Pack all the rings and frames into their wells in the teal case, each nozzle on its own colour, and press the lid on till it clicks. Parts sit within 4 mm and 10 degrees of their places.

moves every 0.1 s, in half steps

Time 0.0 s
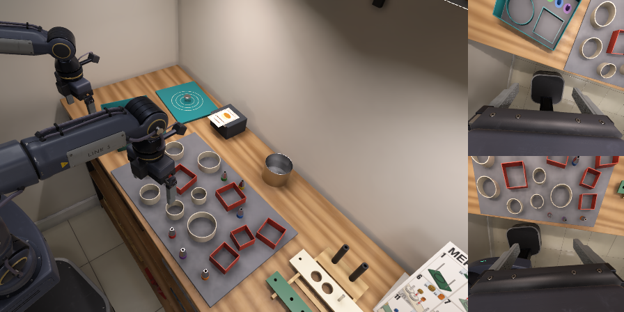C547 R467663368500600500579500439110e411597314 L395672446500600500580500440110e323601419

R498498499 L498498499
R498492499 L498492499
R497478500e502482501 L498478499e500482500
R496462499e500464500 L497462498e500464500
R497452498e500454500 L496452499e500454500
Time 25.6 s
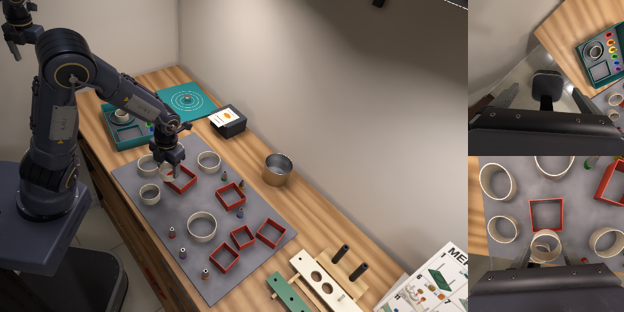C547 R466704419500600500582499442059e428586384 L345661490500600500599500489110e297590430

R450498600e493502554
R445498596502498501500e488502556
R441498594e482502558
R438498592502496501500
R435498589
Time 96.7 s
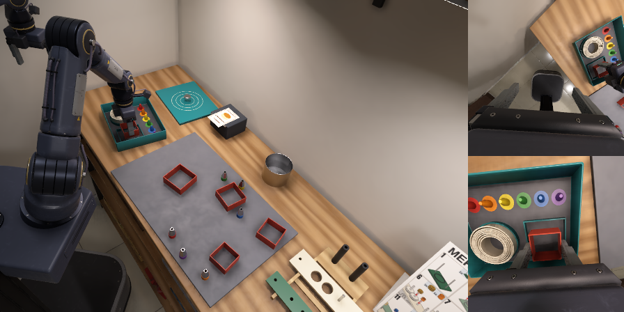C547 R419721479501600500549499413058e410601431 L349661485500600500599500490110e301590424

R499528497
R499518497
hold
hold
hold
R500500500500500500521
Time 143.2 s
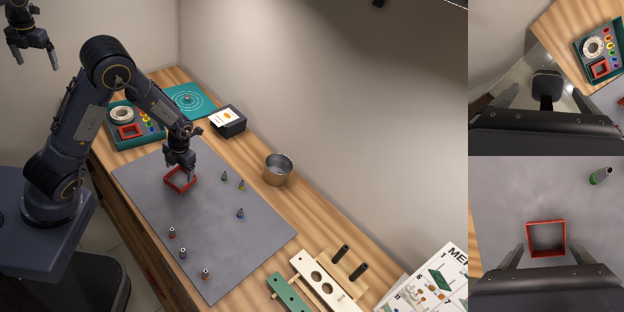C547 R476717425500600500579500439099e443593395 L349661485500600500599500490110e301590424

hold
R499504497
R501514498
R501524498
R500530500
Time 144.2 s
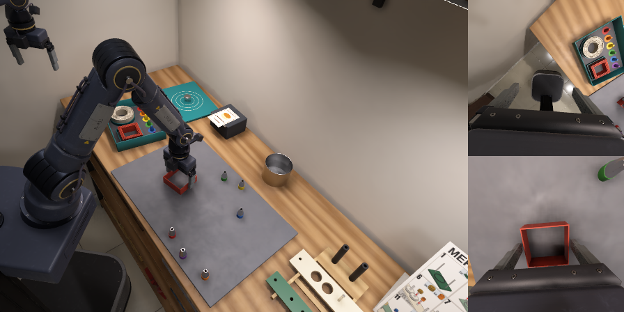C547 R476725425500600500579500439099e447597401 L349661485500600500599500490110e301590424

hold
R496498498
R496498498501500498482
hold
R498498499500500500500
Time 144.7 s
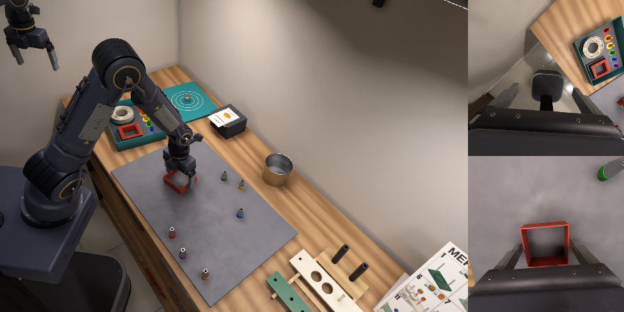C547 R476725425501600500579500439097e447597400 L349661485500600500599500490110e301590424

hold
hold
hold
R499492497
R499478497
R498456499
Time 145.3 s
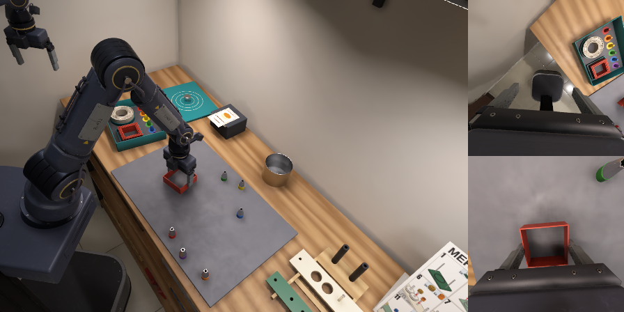C547 R476723425500600500579500439085e446596399 L349661485500600500599500490110e301590424

R498436499
R492428503500496500500
R481436513500490500500
R467450529500480500500
R451464543500472500500
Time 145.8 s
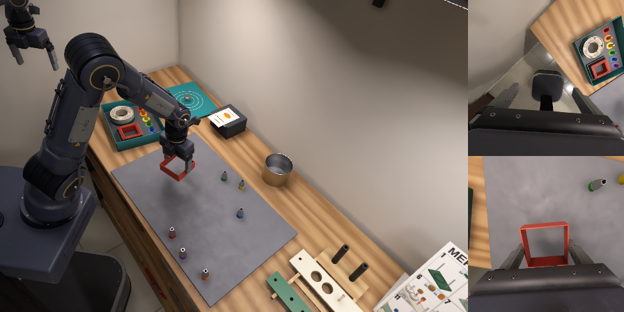C547 R473707428500600500584500445085e438589389 L349661485500600500599500490110e301590424

R440476554500466500500
R436488556500464500500
R435496558500462500500
R433498559500462500500
R434498557500462500500
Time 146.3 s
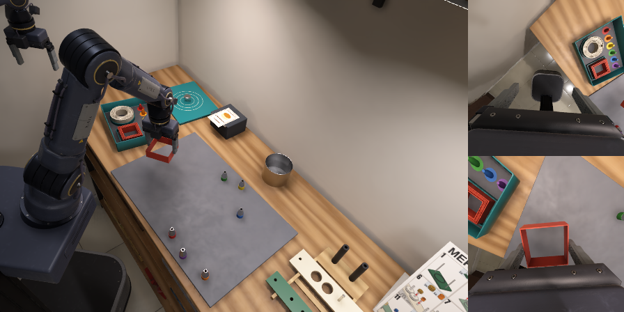C547 R457704443501600500597500475085e436589393 L349661485500600500599500490110e301590424

R434498557500462500500
R435498558502464501500
R435498558502462501500
R435498558500462500500
R434498557500462500500
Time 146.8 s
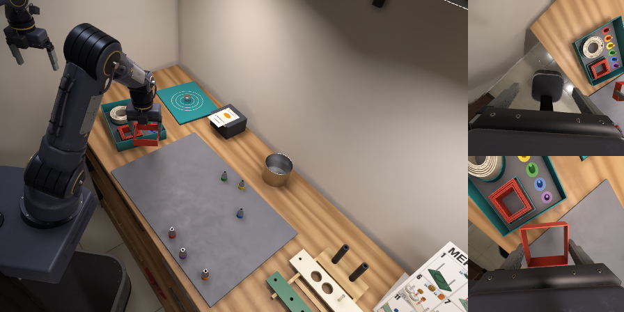C547 R440704459500600500600500510085e434591403 L349661485500600500599500490110e301590424

R436500556500464500500
R435502558502462501500
R436506556502464501500
R443510551500468500500
R452518542500474500500
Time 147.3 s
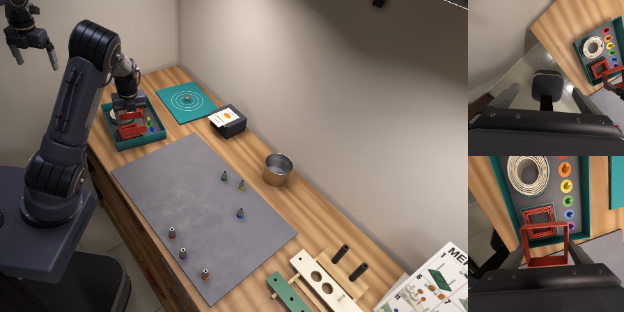C547 R424706474500600500591500541085e430595415 L349661485500600500599500490110e301589424

R463526531502482501500
R478528519502490501500
R490522508
R495516502
R498510499
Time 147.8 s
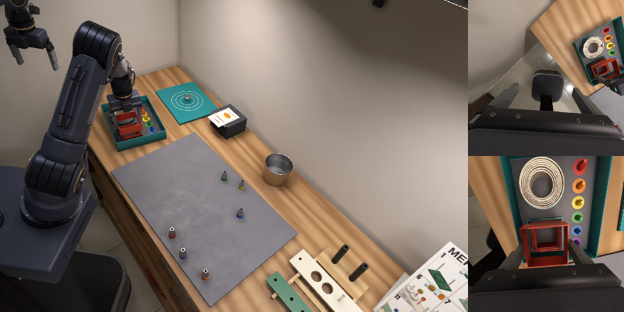C547 R419712480500600500587500549085e428600423 L349661485500600500599500490110e301589424

R499506497
hold
hold
hold
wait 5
R504504495502500505500
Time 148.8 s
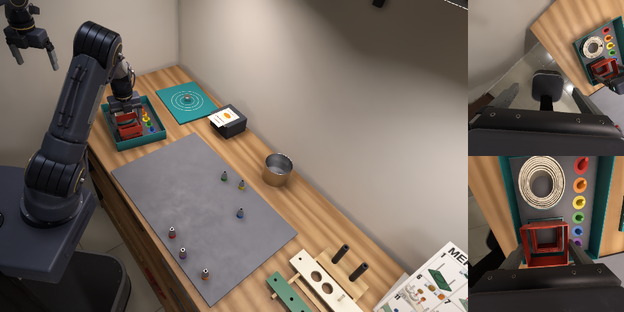C547 R419713479500600501587500549085e428600423 L349661485500600500599500490110e301589424

R510510493504502511500
R510514493505502513500
R506512496503500512500
R501508498501500507500
R498506499
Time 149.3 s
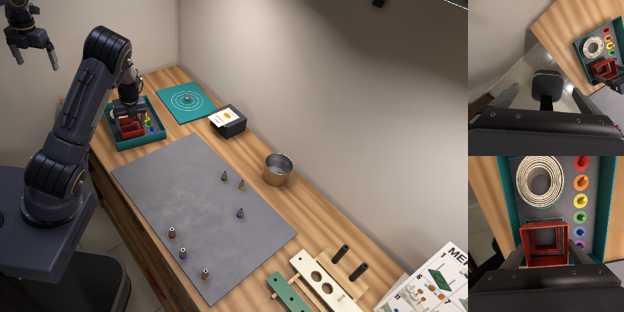C547 R421716479491600503587507548085e434602422 L349661485500600500599500490110e301589424

R494506499
R489506499
R491506500501500498500
R496508500499500497500
R496512498499500497500
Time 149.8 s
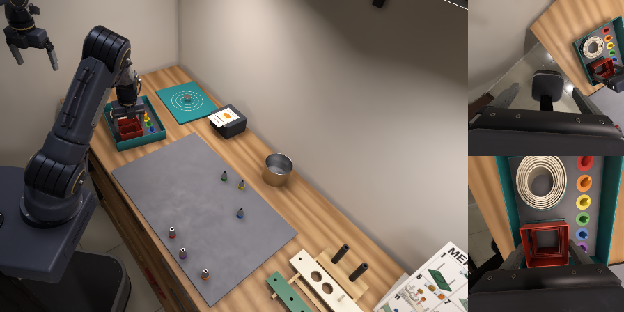C547 R419719479492600503588506548085e433603424 L349661485500600500599500490110e301589424

R496516498
R497514497
R499512497
R503508497
R508504497
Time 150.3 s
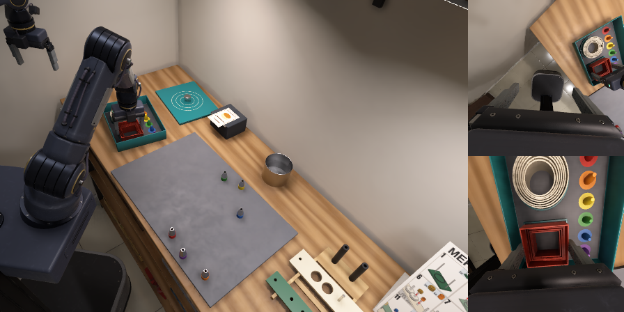C547 R420722479492600503588506548085e433604427 L349661485500600500599500490110e301589424

R506504496500500496500
R501506498499500493500
R496510498496500489500
R494512499497500488500
R494512499
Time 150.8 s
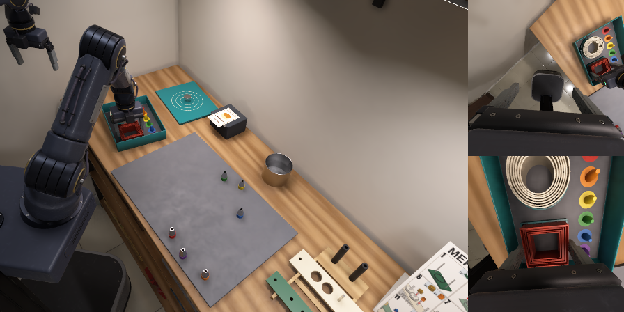C547 R419725479500600501588500548085e429605429 L349661485500600500599500490110e301589424

R496508498499500497500
hold
hold
hold
R498498499501500498514
R498498499501500498508
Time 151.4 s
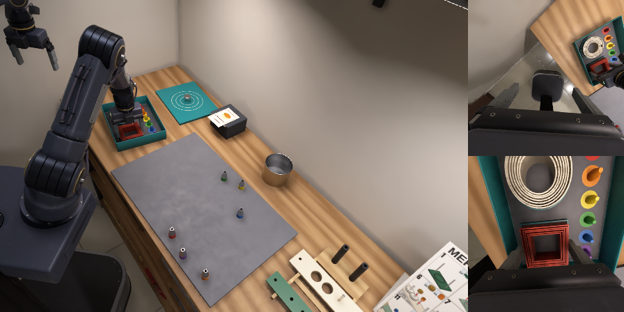C547 R419726479501600500588499548085e427605431 L349661485500600500599500490110e301589424

R499500497500500500500
hold
R498490499
R498476499
R499456497
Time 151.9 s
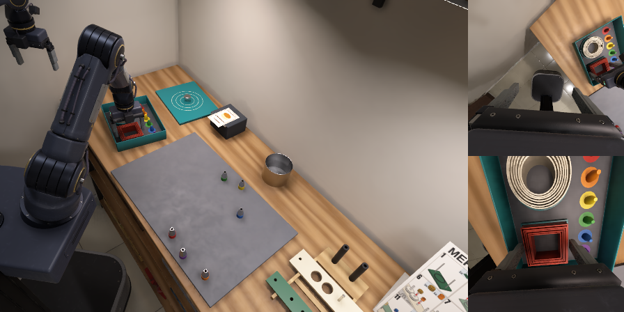C547 R419724479501600500588499548093e427604430 L349661485500600500599500490110e301589424

R503440493
R513436482500502500500
R531444462502504501500
R550460440502508501500
R564476424502512501500
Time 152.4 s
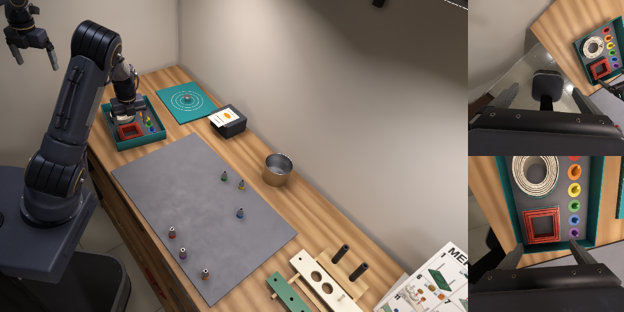C547 R425710472500600501589499545093e431596416 L349661485500600500599500490110e301589424

R571488418502514501500
R572496417502514501500
R572498417500514500500
R573498415500514500500
R573498415502514501500
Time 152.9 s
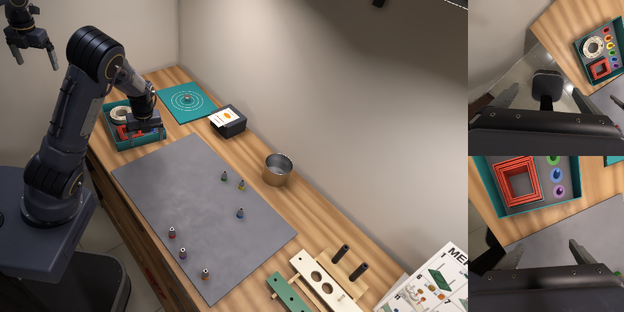C547 R444709450500600503594499534093e437591398 L349661485500600500599500490110e301590424

R570498416502514501500
R570498416502512501500
R569498413502512501500
R565498411503514499500
R562498410501514498500
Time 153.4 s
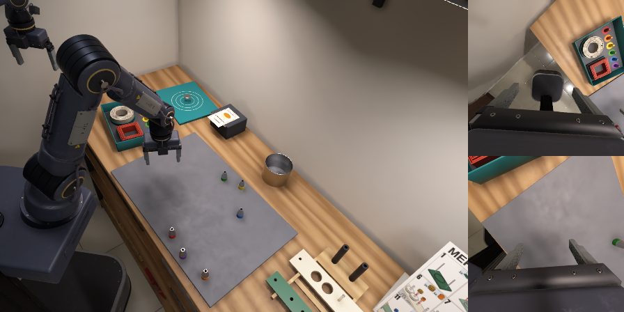C547 R463709428499600506598500522093e437588384 L349661485500600500599500490110e301590424

R555498404500514500500
R550500402502514501500
R542500396502514501500
R533498396503514499500
R522498391503514499500
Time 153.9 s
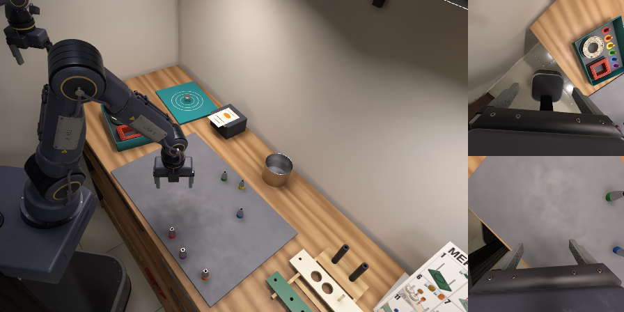C547 R475709402499600507600500509093e435587376 L349661485500600500599500490110e301590424

R509498390501512498500
R502504391500512500500
R499510402502512501500
R499518416
R498524437500504500500
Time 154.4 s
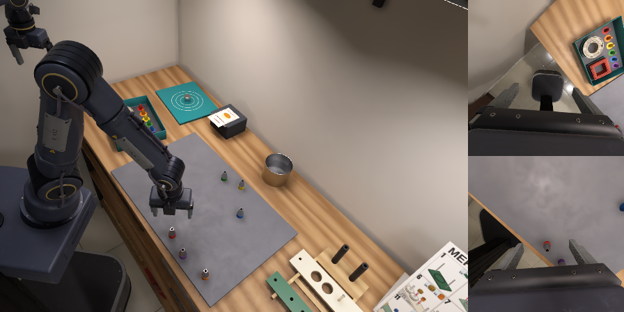C547 R476711376500600509600500499093e434586374 L349661485500600500599500490110e301590425

R499526460
R498522481
R497518492
R497512497
hold
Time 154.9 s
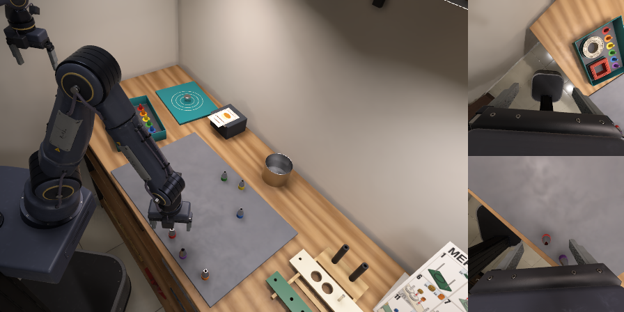C547 R476716371500600509600500498093e440589377 L349661485500600500599500490110e301590424

R498500499
hold
hold
R499508497500500500460
R499520497500500500460
R499534497500500500460
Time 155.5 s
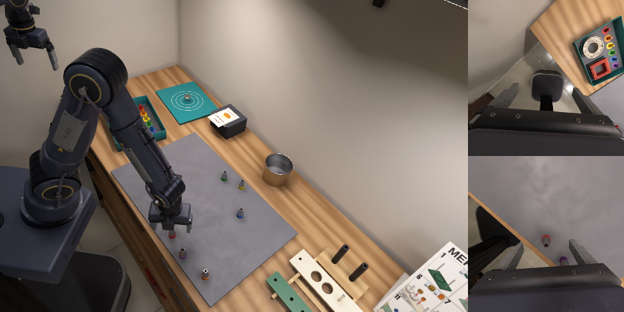C547 R476719371500600509600500498093e443590378 L349661485500600500599500490110e301590424

R498538499
R496536498
R498530499500500500460
R499520497
R499512497
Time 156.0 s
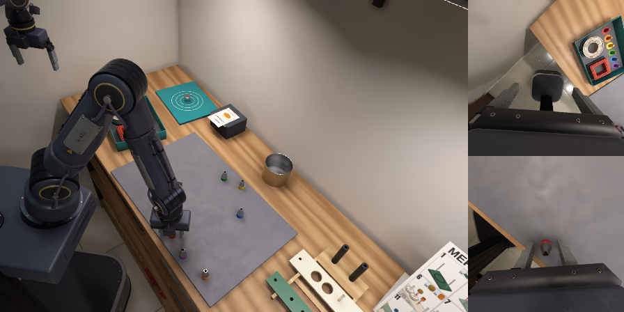C547 R476728371500600509600500498041e452596381 L349661485500600500599500490110e301590424

hold
hold
hold
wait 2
R496498498501500498481
hold
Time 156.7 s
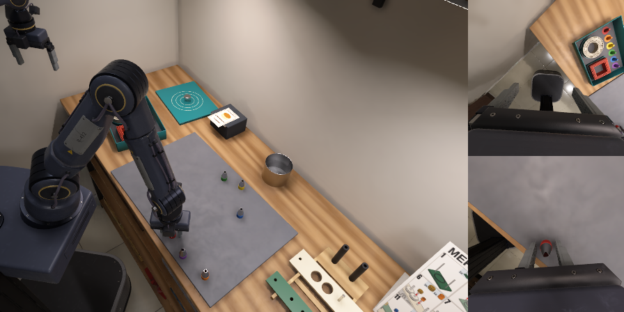C547 R476728371500600509600500498038e452596380 L349661485500600500599500490110e301590424

hold
hold
hold
hold
R499490497
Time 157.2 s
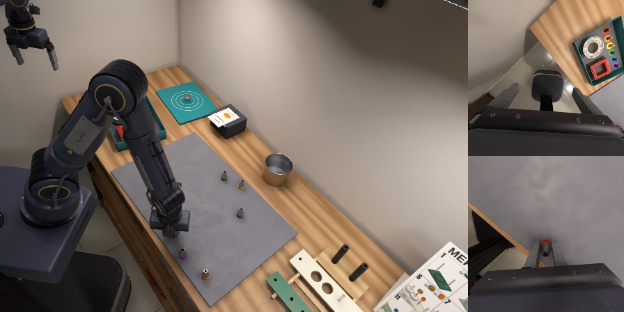C547 R476728371501600509600500498023e452596380 L349661485500600500599500490110e301590424

R499476497
R498454499
R497432501
R497426512
R498432532
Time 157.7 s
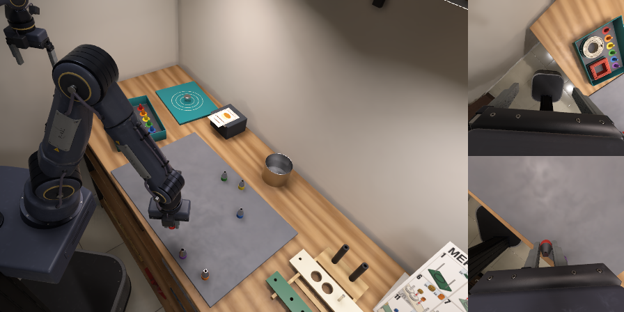C547 R476714373501600509600499498023e439588377 L349661485500600500599500490110e301590424

R500450562
R502468591499498502500
R502484609499496502500
R500492615500496500500
R493496614
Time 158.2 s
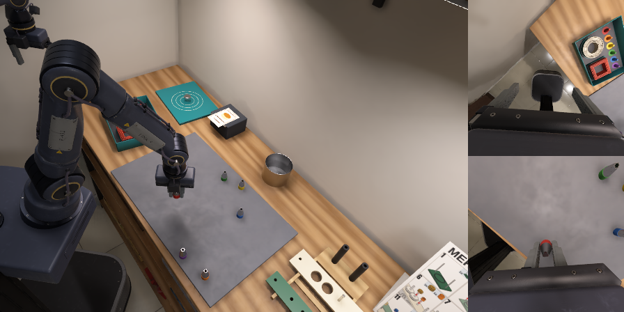C547 R477708398500600508600500501023e433586375 L349661485500600500599500490110e301590425

R489498614503498499500
R483498611502496501500
R477498611
R469498609501496498500
R464498607501496498500
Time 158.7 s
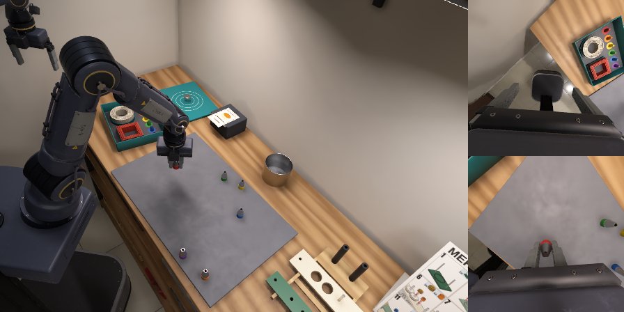C547 R472708428500600508600499504023e438589384 L349661485500600500599500490110e301590424

R459498607
R456498605502496501500
R450498603
R444498602502496501500
R441498598500496500500
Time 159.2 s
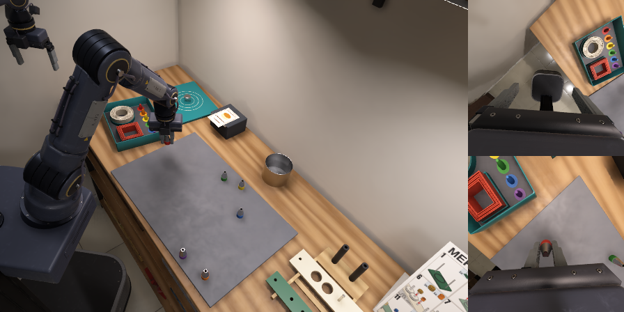C547 R460708456499600508600500507023e439592399 L349661485500600500599500490110e301590424

R440498596500496500500e480516568
R440498596
R439498597503496499500
R439498597
R440498596500496500500
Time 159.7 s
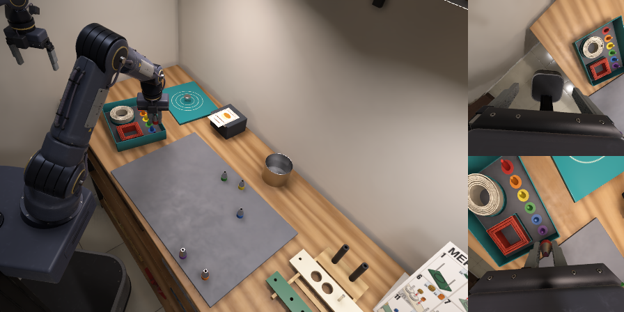C547 R444708482500600508599499510023e433598417 L349661485500600500599500490110e301589424

R440498596500496500500
R440498596502496501500
R438498599502496501500
R442500597
R443504595502496501500
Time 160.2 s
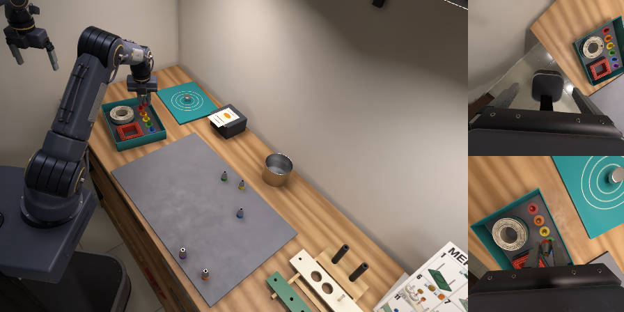C547 R429708508499600508599500513023e425608434 L349661485500600500599500490110e301589424

R444508591
R455516574501498498500
R463526556
R478530534
R491526515502500501500
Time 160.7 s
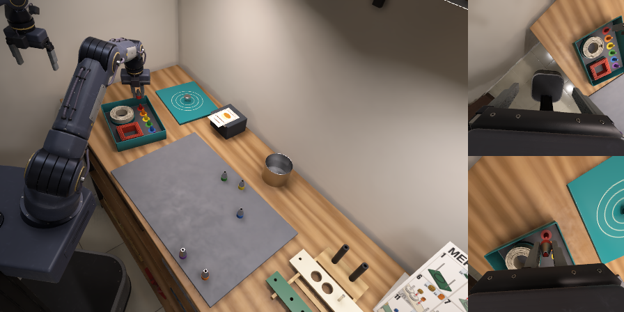C547 R420714524499600508599499515023e418622447 L349661485500600500599500490110e301589424

R498518504
R500512500
R499506497
hold
hold
hold
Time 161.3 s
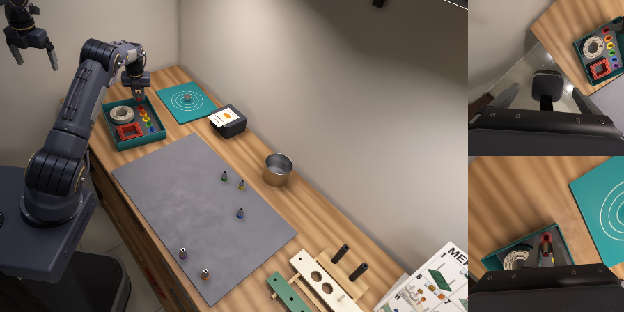C547 R420717524499600509599500515023e418624448 L349661485500600500599500490110e301589424

hold
hold
hold
R501498498
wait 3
R499512497
R500524496
R500534496
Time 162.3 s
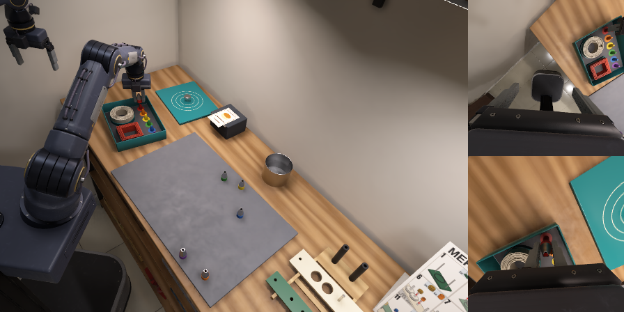C547 R420720524499600509599500515023e418625449 L349661485500600500599500490110e301589424

R499534497
R499536497
R501534498502500501500
R501528498
R499518497
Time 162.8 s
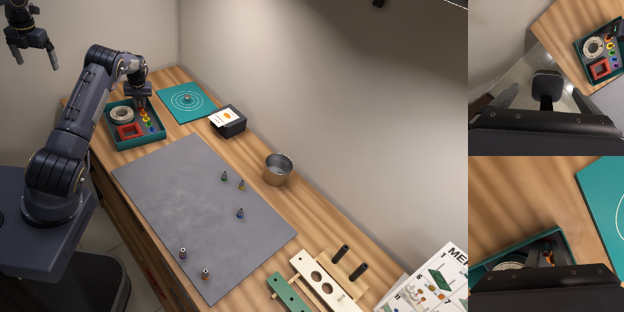C547 R420729524499600509599500515023e419630451 L349661485500600500599500490110e301589424

R499508497
hold
hold
R499498497500500500515
hold
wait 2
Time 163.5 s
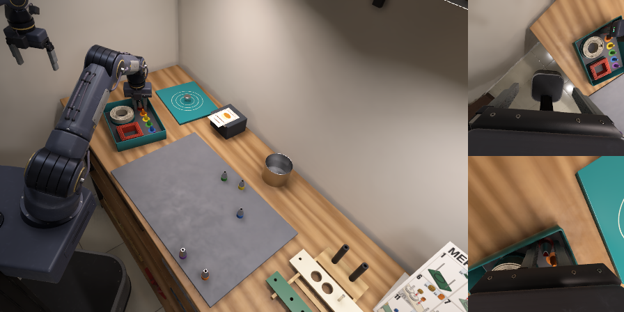C547 R420729524498600509599500515037e419630451 L349661485500600500599500490110e301589424

hold
hold
R499496497
R499484497
R501466498
R501442498
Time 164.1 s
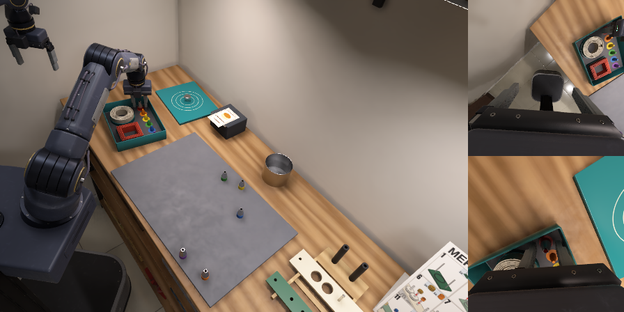C547 R420725524499600509599500515038e419628450 L349661485500600500599500490110e301589424

R500428496
R508426482
R520440465498502499500
R539456441497504501500
R551470420497508501500
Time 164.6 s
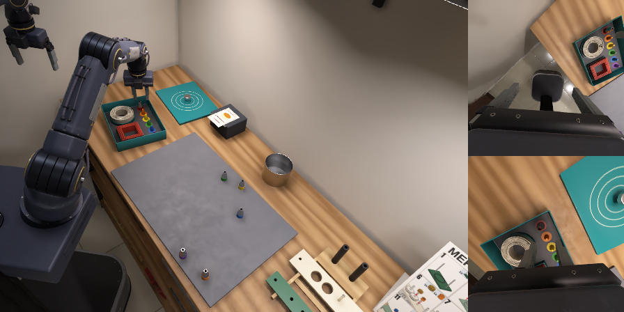C547 R426710515498600508599500513038e422616442 L349661485500600500599500490110e301589424

R558484408498510499500
R560494404498510499500
R560498404498510499500
R560498404497510501500
R559498406497510501500
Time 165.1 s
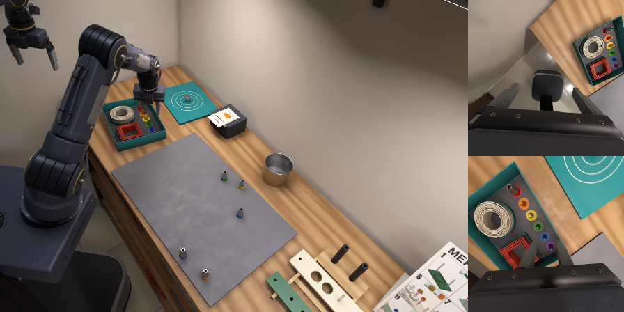C547 R442709490499600507600501504038e430603426 L349661485500600500599500490110e301589424

R563498403498512499500
R560498404498512499500
R560498404498510499500
R559498406497510501500
R556500407497510501500
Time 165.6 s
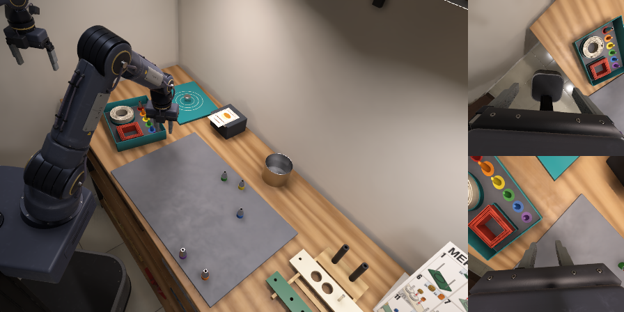C547 R458709466500600506600501494038e437596411 L349661485500600500599500490110e301589424

R560500404498512499500
R560498404498512499500
R558498403498510499500
R558498403497510501500
R559498406497510501500
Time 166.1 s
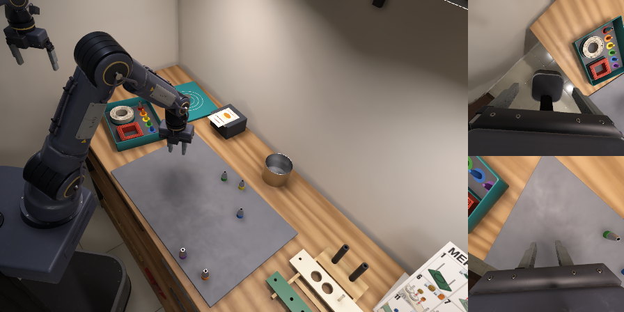C547 R473709441500600505599501484038e441592397 L349661485500600500599500490110e301590424

R559498406498512499500
R558498403498512499500
R554498404498510499500
R552498398497510501500
R550498397497512501500
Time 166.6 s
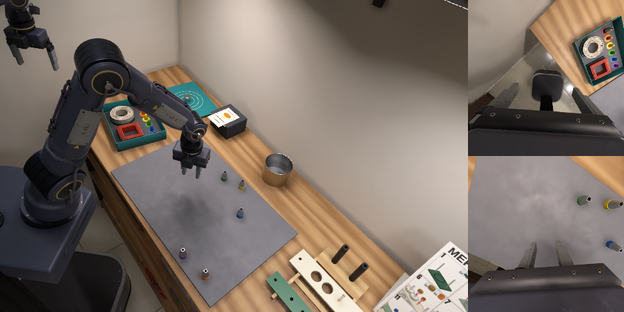C547 R488709415500600503597501474038e442591388 L349661485500600500599500490110e301590424

R545498398498510499500
R542498396498510499500
R535498395498510499500
R532498389497512501500
R525498388497512501500
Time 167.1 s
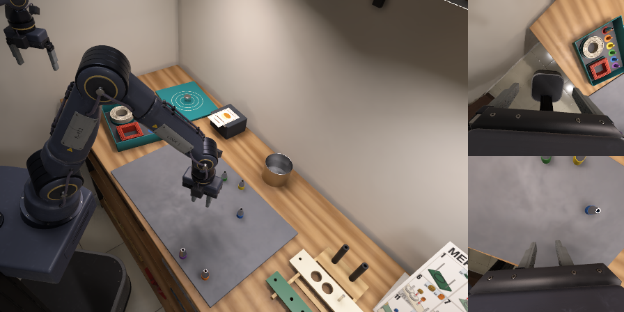C547 R498709387500600502593501465038e445592383 L349661485500600500599500490110e301590424

R522500391498510499500
R518500389498510499500
R515498388498512499500
R512498389498512499500
R509500390497510501500
